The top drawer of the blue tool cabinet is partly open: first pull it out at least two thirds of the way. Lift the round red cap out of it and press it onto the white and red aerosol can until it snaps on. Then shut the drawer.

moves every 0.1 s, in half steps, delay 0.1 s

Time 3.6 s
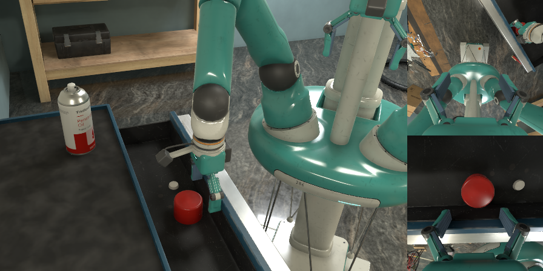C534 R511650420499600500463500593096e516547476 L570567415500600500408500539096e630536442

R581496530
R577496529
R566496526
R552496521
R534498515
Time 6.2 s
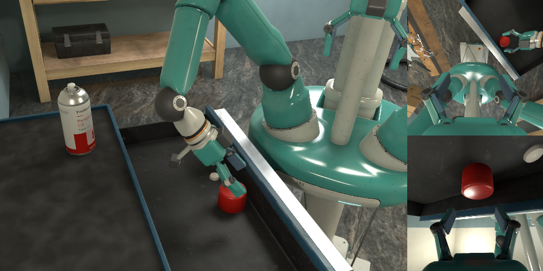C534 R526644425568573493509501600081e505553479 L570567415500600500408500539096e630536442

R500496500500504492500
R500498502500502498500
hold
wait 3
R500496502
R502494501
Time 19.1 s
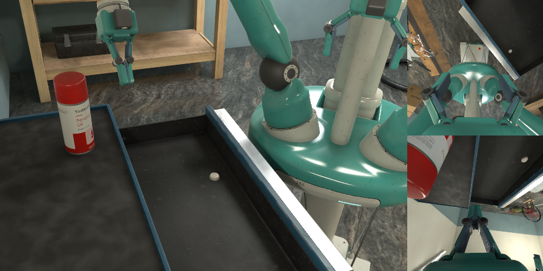C534 R469594439523581446581514556000e518540509 L570567415500600500408500539096e630536442

R586532498510468514500
R584532499510468514500
R584530499507466513500
R586530498507466513500
R586530498510468514500
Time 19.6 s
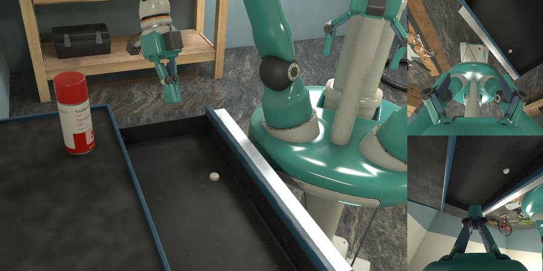C534 R493603439525588461558519579000e526537514 L570567415500600500408500539096e630536442

R584530499510468514500
R584530499508468515500
R584532499508468515500
R586530498510468514500
R586530498510468514500
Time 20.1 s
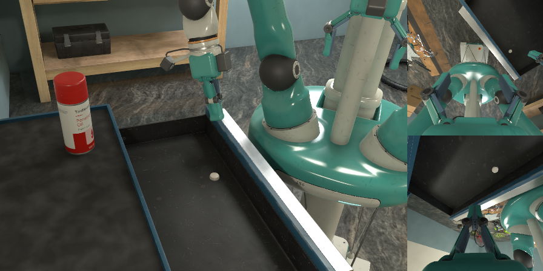C534 R516613439521595476528518594000e528536517 L570567415500600500408500539096e630536442

R584532499509468512500
R584532499509468512500
R584532499507468513500
R582532497508468515500
R578542498510468514500
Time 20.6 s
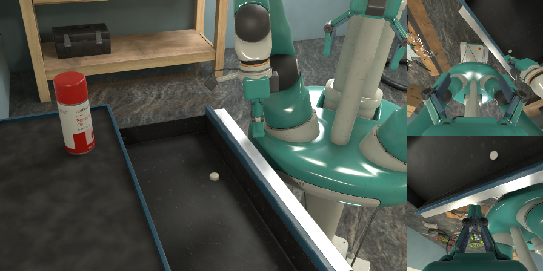C534 R539622438513599489496512599000e528536509 L570567415500600500408500539096e630536442

R567554497509468512500
R547568497509468512500
R528574497507472511500
R512566499504478507500
R502552500503486505500
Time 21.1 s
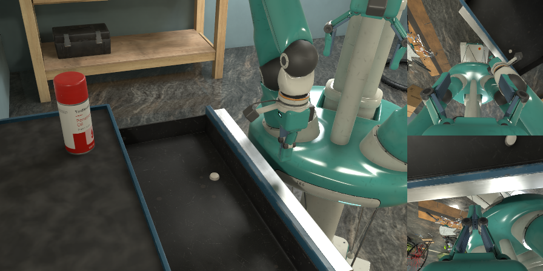C534 R553639438502600499467502594000e532536489 L570567415500600500408500539096e630536442

R499538502
R499526502
R500512500
hold
hold
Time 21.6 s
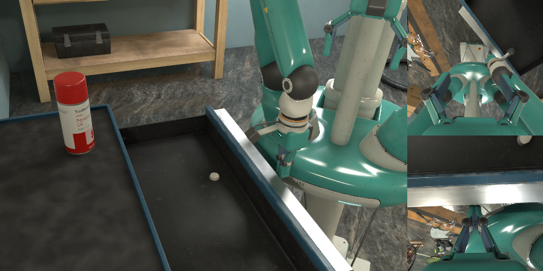C534 R553648438500600500463500593000e532538483 L570567415500600500408500539096e630536442

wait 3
R498498500
hold
hold
R500496500
hold
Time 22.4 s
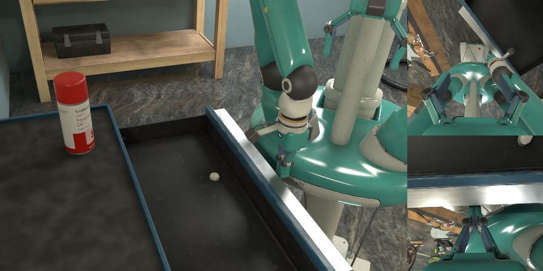C534 R552648438500600500463500593000e532537483 L570567415500600500408500539096e630536442

R500498500
R493498497
R486498495
R477498491
R466496487
